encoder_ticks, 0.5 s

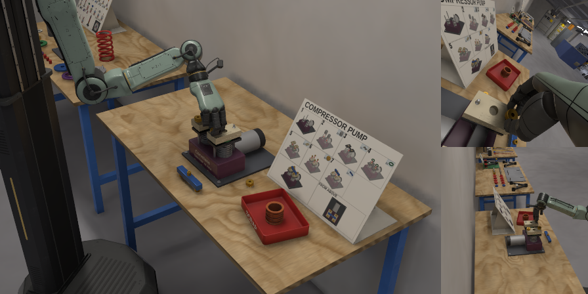R joints -34 4 105 -37 -100 71, 516 149 190, 1 1 -100, 68 -73 0, 18, tips 21 37 148, 32 74 150, 8 74 150, -13 51 68. Torso joints 829. Base. Camera 1029 -1315 1103, -27 80 -54, 95 31 -1
1666,2099,3244,1629,915,2859,18,21,37,148,32,74,150,8,74,150,-13,51,68,829,0,0,2048

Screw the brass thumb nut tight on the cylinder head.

1658,2161,3168,1603,796,3028,20,21,36,148,31,75,149,8,75,150,-13,51,68,829,0,0,2048
